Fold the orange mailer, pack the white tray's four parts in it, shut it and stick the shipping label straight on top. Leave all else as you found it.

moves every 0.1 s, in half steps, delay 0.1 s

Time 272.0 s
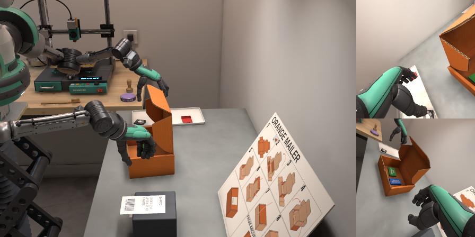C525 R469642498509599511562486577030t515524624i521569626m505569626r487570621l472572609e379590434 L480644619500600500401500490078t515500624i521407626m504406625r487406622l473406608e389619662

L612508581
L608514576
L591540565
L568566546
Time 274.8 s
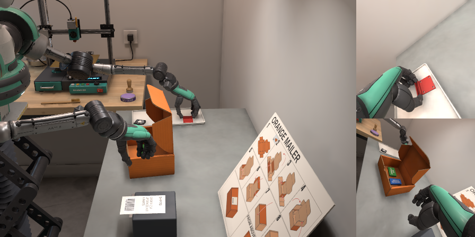C525 R469642498509599511562486577030t515524624i521569626m505569626r487570621l472572609e379590434 L509673639501600500401501489034t515473623i521423625m504424624r487425622l473424609e401621648

Lt501491498i500510499m500504500r500504500l500503500
Ll500503500
Lt501491498i500511499m500502500r500502500
Lt502490498m500502500r500502500l500502500
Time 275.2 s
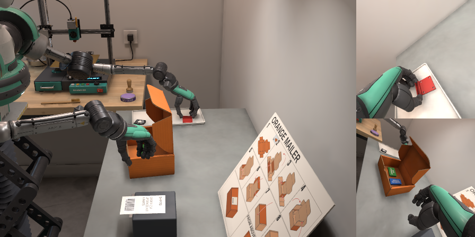C525 R469642498509599511562486577030t515524624i521569626m505569626r487570621l472572609e379590434 L509673639501600500401501489032t515473623i521423625m504428624r487429622l473427609e401621648

Lt502489498
Li499512499m500502500r500502500l500502500
L500500500
L500494500t502488497i499513498m500502500r500502500l500502500
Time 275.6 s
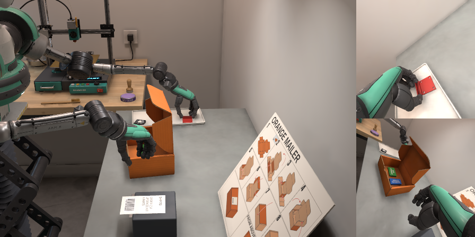C525 R469642498509599511562486577030t515524624i521569626m505569626r487570621l472572609e379590434 L509673639501600500401501489030t515472624i521424626m504430624r487432622l473430609e401621648

L500484500
L500462500
L500448500
L500460500t500494499i500506499m500502500r500498500l500498500
